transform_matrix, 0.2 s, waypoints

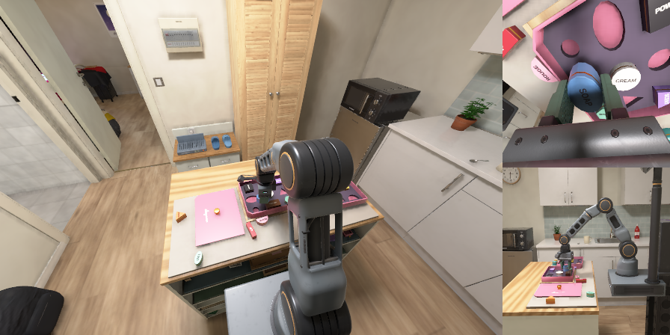R 468 -21 988, -1 0 -100, 97 -23 -1, 39. Base. Camera 22 146 1581, 73 -18 -66, -24 -97 0
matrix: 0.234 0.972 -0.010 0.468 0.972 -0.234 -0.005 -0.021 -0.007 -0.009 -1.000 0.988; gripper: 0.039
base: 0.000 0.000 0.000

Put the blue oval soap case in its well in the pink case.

matrix: 0.140 0.990 -0.001 0.503 0.990 -0.140 -0.008 0.005 -0.008 0.000 -1.000 0.983; gripper: 0.029
